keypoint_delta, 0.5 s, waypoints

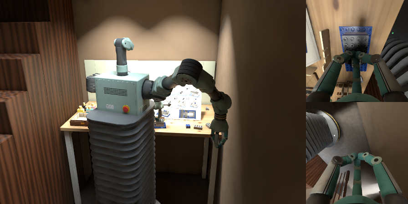R 335 642 1092, 0 100 1, 53 0 -85, 0, tips 0 -5 146, 5 7 147, -8 6 147. L 29 748 1668, 1 100 0, 51 -1 -86, 0, tips 0 3 145, 4 -5 147, -6 -5 145. Base. Camera 810, 0 34 94, 100 1 0

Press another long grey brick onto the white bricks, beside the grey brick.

R503500504499501499499501499t500503499i496497497m504498498 L500487504520499463475499537t500473481i466523466m532520470 B500500500
